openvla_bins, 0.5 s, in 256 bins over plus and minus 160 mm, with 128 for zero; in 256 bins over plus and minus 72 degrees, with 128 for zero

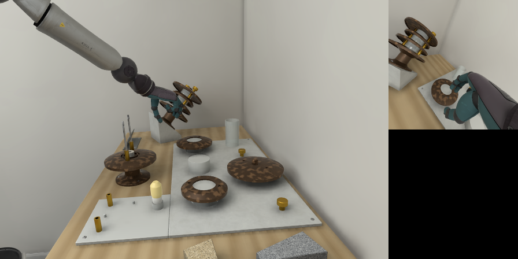R -95 -47 937, 11 85 52, 86 -35 38, 45, tips 15 17 124, 23 77 125, 6 77 125, -10 40 66, -22 39 60. Base. Camera 1197, -5 -96 -28

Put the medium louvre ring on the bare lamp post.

151 141 153 124 164 128 121 128 128 128 128 128 128 128 128 128 128 128 128 128 128 128 128 128 128
